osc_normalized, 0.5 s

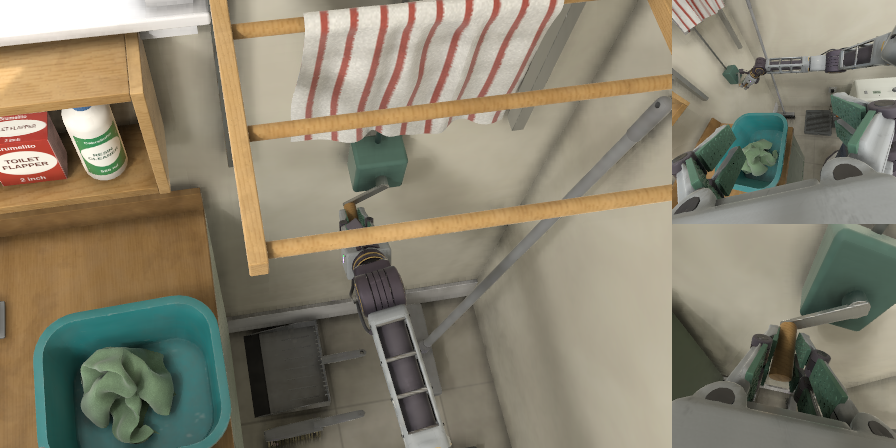R 817 -469 59, 83 -1 -56, -1 -100 -1, 23. L 341 6 416, 29 -77 -57, -94 -35 -2, 112. Camera 184 -238 1428, 42 -13 -90, -18 -98 6

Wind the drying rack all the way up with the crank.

[0.000, 0.036, 0.481, 0.000, 0.000, -0.002, 1.00, 0.000, -0.003, 0.001, 0.000, 0.000, -0.002, -1.00]
